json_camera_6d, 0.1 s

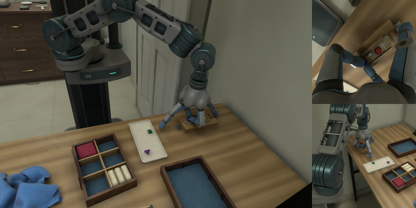R 129 67 757, -6 81 59, 34 57 -75, 5, tips 0 -11 128, 116 0 145, 0 12 128, -116 0 144. Camera 512, 6 -81 -59
{"arm": {"position": [0.129, 0.067, 0.757], "rotation": [0.938, -0.155, 0.311, 0.342, 0.573, -0.745], "gripper": 0.005, "thumb": [0.000, -0.011, 0.128], "index": [0.116, 0.000, 0.145], "middle": [0.000, 0.012, 0.128], "ring": [-0.116, 0.000, 0.144]}}

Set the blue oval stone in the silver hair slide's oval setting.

{"arm": {"position": [0.128, 0.069, 0.758], "rotation": [0.938, -0.156, 0.310, 0.342, 0.571, -0.746], "gripper": 0.001, "thumb": [0.000, -0.010, 0.126], "index": [0.116, 0.000, 0.145], "middle": [0.000, 0.010, 0.127], "ring": [-0.116, 0.000, 0.145]}}
